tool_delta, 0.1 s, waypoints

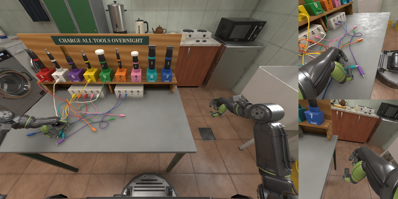R 338 442 346, -42 89 17, 28 -5 96, 17, tips 17 25 107, 17 69 107, 6 44 74, -10 40 66, -21 39 60. L -489 537 255, 36 89 -28, -66 4 -75, 12, tips 17 -28 106, 18 -67 108, 6 -43 74, -10 -40 66, -22 -39 59. Base. Head 0 46. Camera 557, 0 72 70, 100 0 0

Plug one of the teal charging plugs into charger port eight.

R499500500500500500501t500500500i500500500m500500499r500500500l500500499 L496504525502499497500t500501500i500500500m500500501r500500501l501500500 B500500500 E499500
